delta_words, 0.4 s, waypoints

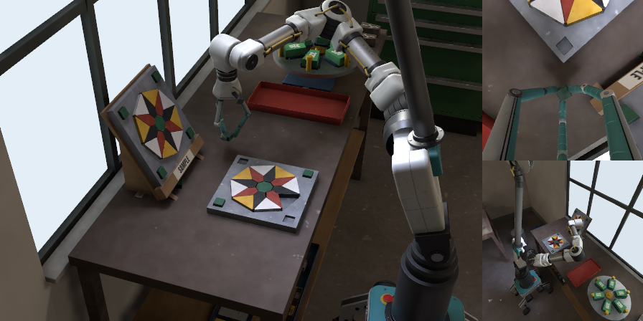R -49 1113 1576, 0 100 0, -100 0 1, 28, tips 0 -19 199, 17 11 199, -19 11 199. Base. Camera 1974, -1 61 79, 100 1 0

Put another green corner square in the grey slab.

R right 45 down 7 near 82 ccw 11 close 14t500507498i494495498m508494497 B500500500
